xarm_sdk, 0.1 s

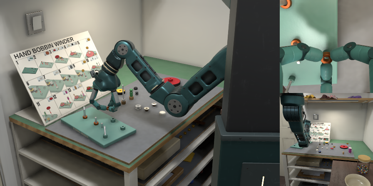R 237 463 66, 1 0 -100, 23 -97 0, 14, tips 0 -15 136, 14 8 136, -13 7 136. Base. Camera -954 266 664, 91 6 -40, 6 -100 -2
arm.set_servo_cartesian([237.0, 463.4, 66.0, 179.7, -0.4, 13.1])
arm.set_gripper_position(79)
arm.move_thumb(0.0, -15.0, 135.9)
arm.move_index(13.6, 7.8, 136.0)
arm.move_middle(-12.9, 7.5, 135.9)
base.move(0.0, 0.0, 0.0)

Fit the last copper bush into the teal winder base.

arm.set_servo_cartesian([193.9, 476.6, 66.9, 179.8, 0.1, 18.1])
arm.set_gripper_position(0)
arm.move_thumb(0.0, -12.9, 134.6)
arm.move_index(10.3, 5.7, 133.8)
arm.move_middle(-9.9, 5.5, 133.7)
